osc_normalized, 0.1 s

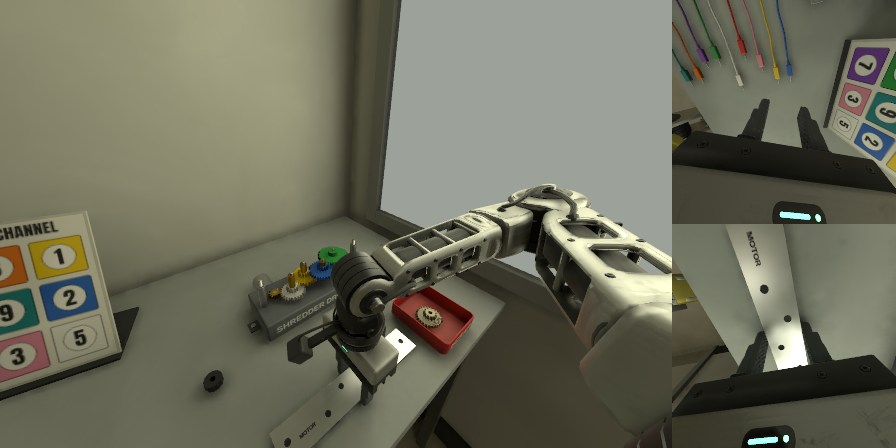R 294 -158 13, -1 0 -100, 98 20 -1, 47. L 382 366 182, 0 1 -100, 98 -21 0, 40. Base. Camera 122 -40 413, 79 -39 -47, -44 -90 0

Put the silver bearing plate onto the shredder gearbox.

[0.000, 0.000, 0.011, 0.000, 0.000, 0.000, 0.32, 0.000, 0.000, 0.000, 0.000, 0.000, 0.000, 0.27, 0.000, 0.000, 0.000]
